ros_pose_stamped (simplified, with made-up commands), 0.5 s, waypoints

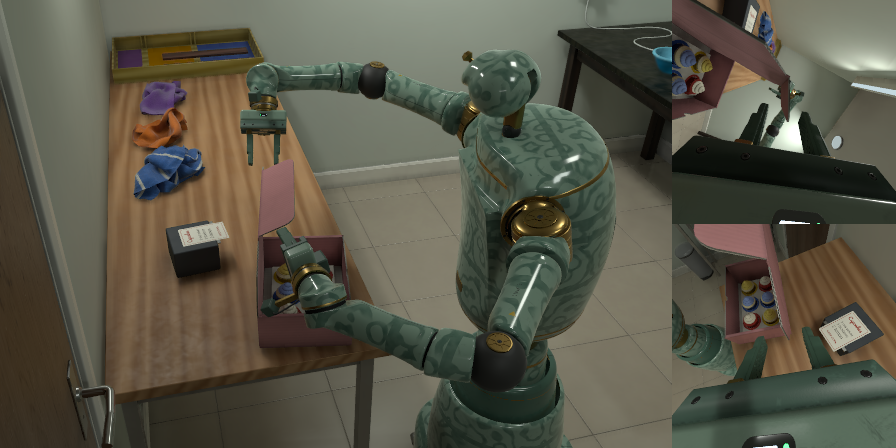R 609 -234 254, 2 71 -70, 100 0 3, 50. L 552 181 298, 31 -95 -7, 23 0 97, 44. Base. Camera 530 1281 1083, -5 -83 -56, -100 6 1
right_pose: {position: {x: 0.6095, y: -0.2339, z: 0.2542}, orientation: {x: -0.647, y: -0.658, z: -0.282, w: 0.262}}
right_gripper: {position: 0.0501}
left_pose: {position: {x: 0.5515, y: 0.1807, z: 0.2976}, orientation: {x: 0.705, y: 0.193, z: 0.033, w: 0.682}}
left_gripper: {position: 0.0435}
base: {forward: 0.0000, left: 0.0000, turn_left: 0.000}

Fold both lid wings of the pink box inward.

right_pose: {position: {x: 0.6094, y: -0.2340, z: 0.2544}, orientation: {x: -0.647, y: -0.658, z: -0.282, w: 0.262}}
left_pose: {position: {x: 0.5749, y: 0.1922, z: 0.3063}, orientation: {x: 0.766, y: -0.034, z: 0.114, w: 0.632}}
left_gripper: {position: 0.0505}
base: {forward: 0.0001, left: 0.0000, turn_left: 0.000}
